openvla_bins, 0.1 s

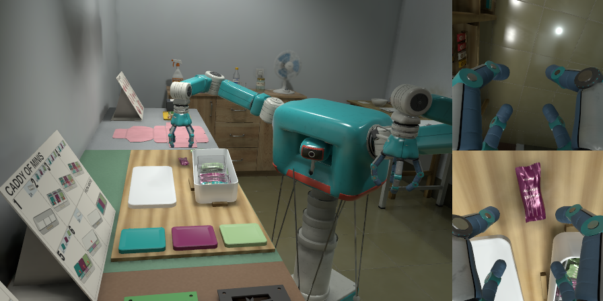R -184 -33 1525, -3 95 30, 75 22 -62, 85, tips 0 -48 123, 48 0 123, 0 51 123, -47 0 123. L 422 84 931, -5 95 30, 36 -26 89, 57, tips 0 35 123, 35 0 123, 0 -35 123, -35 0 123. Base. Camera 1323, 5 -95 -30

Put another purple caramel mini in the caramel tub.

128 132 137 129 130 129 166 128 128 128 128 128 128 128 128 128 128 128 128 128 128 128 128 128 128 114 128 128 128 128 128 128 128 128 128 128 128 128 128 128 128
